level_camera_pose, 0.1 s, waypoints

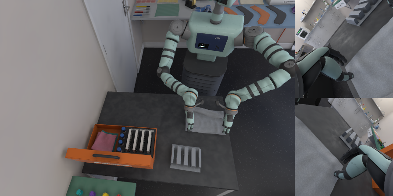R 189 979 490, 0 100 -2, -12 -2 -99, 32, tips 13 16 105, 18 61 105, 4 62 105. L 391 978 460, 0 100 -2, 18 2 98, 32, tips 13 -17 105, 18 -62 105, 3 -62 105. Base. Camera 1010, -6 80 59, 100 8 0
R547745372500600498488498401032t500500500i500500500m500500500 L598744365500600498518502598032t500500500i500500500m500500500 B500500500

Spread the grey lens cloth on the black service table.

R547746372500600498488498401033m500501500 L598746365500600498518502598032m500499500
